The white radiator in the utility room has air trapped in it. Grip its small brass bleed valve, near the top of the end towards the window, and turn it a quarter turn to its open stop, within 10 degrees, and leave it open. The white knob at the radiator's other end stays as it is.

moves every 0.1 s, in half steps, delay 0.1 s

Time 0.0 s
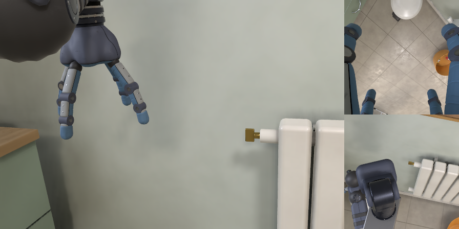C517 R466538383499600504591503459150t500414647i586500647m500586647r414500647e470495317

hold
R502500502504494501500t500504500i496500500m500496500r504500500
R505500505508484503500t500507500i493500500m500493500r507500500
R513500506514470502500t500510500i490500500m500490500r510500500
R517498510522458501500t500510500i490500500m500490500r510500500
R518496513529450498500t500508500i490500500m500490500r510500500
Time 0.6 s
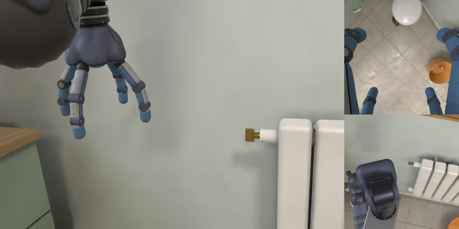C517 R468537385495599513597507479134t500425647i575500647m500575647r425500647e471497314

R522494515533444495500t500506500i490500500m500490500r510500500
R524494513534442487500t500505500i489500500m500489500r511500500
R522494513535444481500t500506500i489500500m500489500r511500500
R520494513534448474500t500507500i496500500m500496500r504500500
R518494513530452470500t500508500i496500500m500496500r504500500
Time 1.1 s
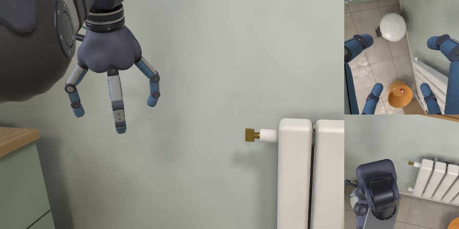C517 R473535389494592538597496525111t500434647i561500647m500561647r439500647e472501305

R519492511529454466500t500499500
R521490511528454459500t500504500i485500499m500485499r515500499
R519488511524460461500t500499500i499500500m500499500r501500500
R513490508514474472500t500504500e488500498
R506496503506486483500t500503500e481496518
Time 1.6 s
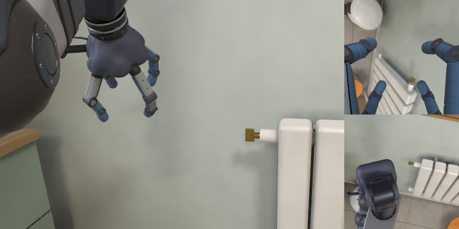C517 R479532393503581558571457555101t500439647i555500647m500555647r445500647e471504296

R500500500504490484500
R506502499504492484500
R506498503504490484500
R503496505504490486500
R506496503504488482500
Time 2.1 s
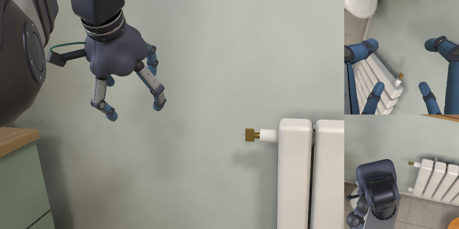C517 R480531393508578562560446559100t500442647i558500647m500558647r442500647e469504297

R508490503506480469500
R512484504509472451500
R513482506506470442500
R514480504503470438500
R511478506499472437500
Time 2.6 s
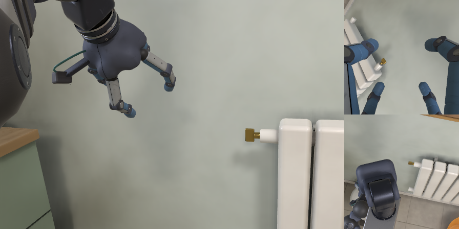C517 R483526395524567570515426565100t500442647i558500647m500558647r442500647e467504295

R512478502494474439500
R512478504490478440500
R510480501487482446500
R506484501490486456500
R504488501492492471500
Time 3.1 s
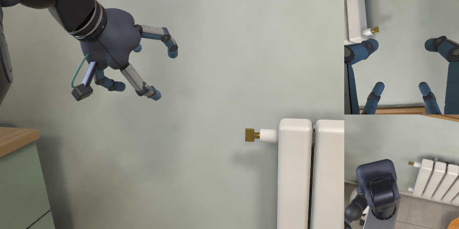C517 R486521395541556572465437569100t500442647i558500647m500558647r442500647e464503296

R502494500494496485500
hold
R500502498500500498500
hold
hold
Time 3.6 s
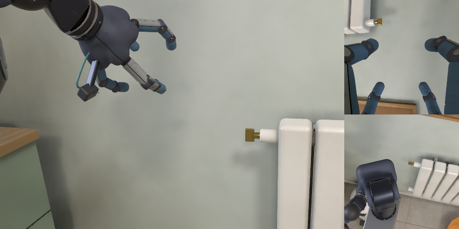C517 R487520395544554572460441570100t500442647i558500647m500558647r442500647e463503297

hold
B502505494
B505513483
B509522470
B513530458
B517538448
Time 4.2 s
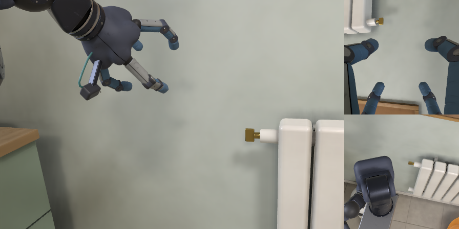C517 R489520399548554569464441572100t500442647i558500647m500558647r442500647e459503304

R500498502 B520545439
B523550432
B525553426
B527555423
B527555422
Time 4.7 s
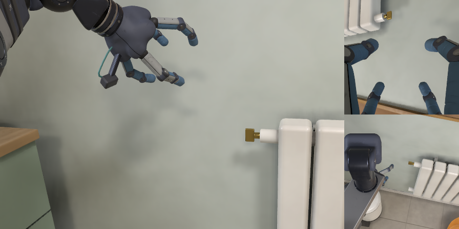C517 R499520411562554557480441578100t500442647i558500647m500558647r442500647e450503323

B526555423
B525553426
B523549431
B521544439
B517538447
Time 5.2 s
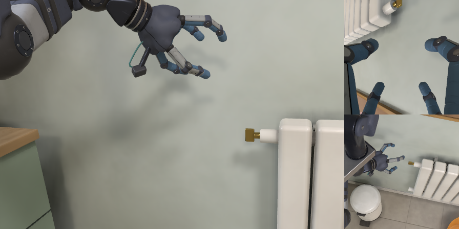C517 R516520424575554538503441580100t500442647i558500647m500558647r442500647e444503353

B514531457
B510523468
B506514481
hold
hold
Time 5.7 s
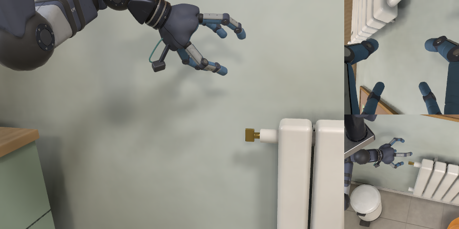C517 R527520428580554526514441579100t500442647i558500647m500558647r442500647e445503369

B500500500
R500504500
R500512500e500512500
R500526500e500528502
R500538500e500540502
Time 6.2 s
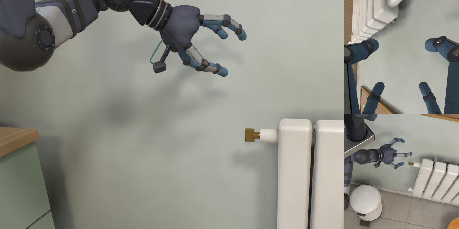C517 R527522428580554526515441579100t500442647i558500647m500558647r442500647e445506369

R500548500e500544498
R500554500e499546494
R500550500e499544496
R500544500e500542498
R500542500e500542500
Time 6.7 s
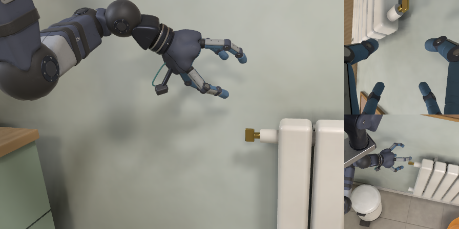C517 R527535428580554526515441579100t500442647i558500647m500558647r442500647e445518368

R500542500e500542500
R500542500e500542500
R500542500e500542500
R500540500e500542500
R500538500e500540502
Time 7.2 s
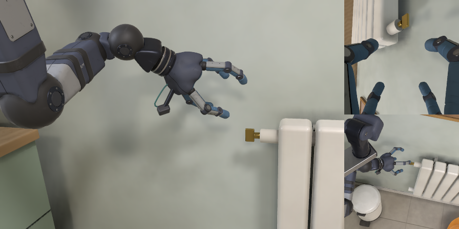C517 R527545428580554526515441579100t500442647i558500647m500558647r442500647e445527368

R500538502e500540502
R500542500e500542500
R500542500e500542500
R500538500e502542502
R500528500e503540508
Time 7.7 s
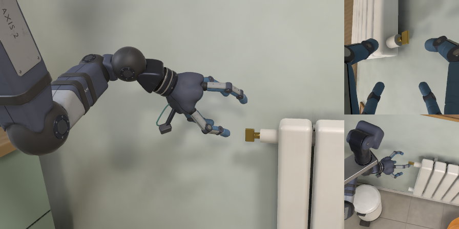C517 R527556428580554526515441579100t500442647i558500647m500558647r442500647e445538368

R500514500
hold
hold
hold
hold
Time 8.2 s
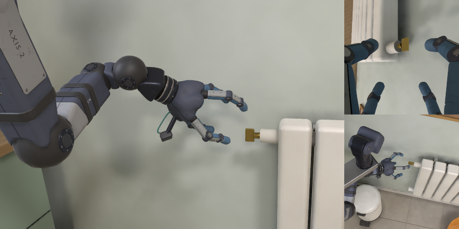C517 R527560428580554526515441579100t500442647i558500647m500558647r442500647e445543369

R502504500
R507516507501506494500t500503500i497500500m500497500r503500500
R514530516502514486500t500507500i493500500m500493500r507500500
R523540525503520480500t500510500i490500500m500490500r510500500
R533546527505522477500t500511500i489500500m500489500r511500500
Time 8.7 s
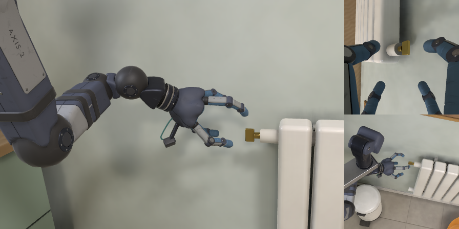C517 R529564430585549520516439578091t500447647i554500647m500554647r446500647e445543370

R539544526506522475500t500511500i489500500m500489500r511500500
R540538520506520475500t500511500i488500500m500488500r512500500
R536528517503518478500t500511500i488500500m500488500r512500500
R531522510502516482500t500511499i488500499m500488499r512500499
R522512505501510490500t500511499i488500499m500488499r512500499
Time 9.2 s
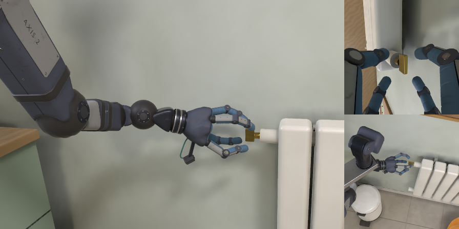C517 R539573435596528505516433572057t500464647i537500647m500537647r463500647e449536385

R514506500t500511500i488500500m500488500r512500500
Rt500511500i488500500m500488500r512500500
R502502500t500511500i488500500m500488500r512500500
R500502502488496500500t500504499i494500499m500494499r506500499
R500502500470492500500t500503498i494500497m500495497r505500497
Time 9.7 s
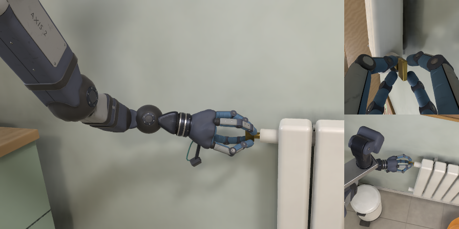C517 R542574436597525502516434574021t500482646i520500647m500519647r481500647e452531392

R500500498450486499500t500504497i492500495m500493496r507500496
R500500498432482499500t500505498i491499496m500493497r508501496
R498502498415478498500t500504499
R498500498405476499500
R496500497399474498500i493497497
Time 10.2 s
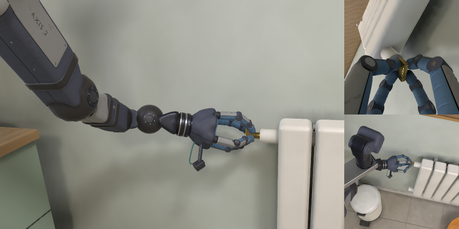C517 R542574436597526502502484599013t500486644i517503645m500515644r484497645e452531392

R496500499400474496500t500501500m500495498r507504498
R496500499404474497500i495495498r507505497
R496500501408474497500t500501500i496494499m500495498
R496500499423478499500i495496498r506504497
R498500500441484500500t500502499r504503499
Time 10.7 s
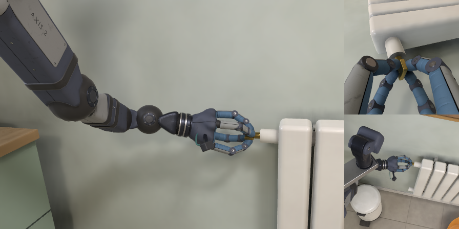C517 R542574436597525502481565573012t500486644i514503644m501514644r486496644e452531392

R498500500466492499500t500503499i496498498m499496498r503503499
hold
Rr503503499
Rr503502499
Rt500502499i497498499m499497499
R496500499t500501500i499499500m500499500r501501500
R490498501t500499500i501500500m500501500r499500500
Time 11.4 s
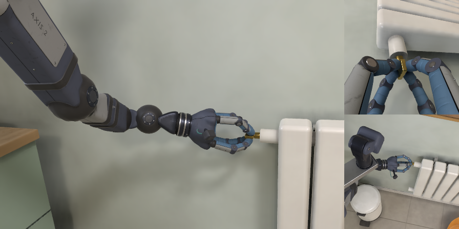C517 R542574435597525502478579557011t500487645i514504644m501513644r486496645e452531392

R480494497501494506500
R472490496502488514500t500499500r498500500
R463482489503484519500t500498500i500499499m500501500r498500500
R455472488505480519500t500497500i502499499m500503500r497500500
R452466481505480521500t500492501i508498501m500509501r492502501
